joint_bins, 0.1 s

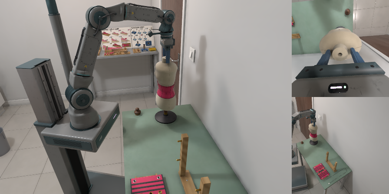R joints -48 19 -10 82 3 79 16, 450 326 1213, 0 -1 -100, -36 93 -1, 66. Torso joints 569. Base. Camera 594 -722 1569, -22 84 -50, 97 23 -5

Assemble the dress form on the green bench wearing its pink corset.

128 128 128 125 128 131 128 153 128 128 128 128
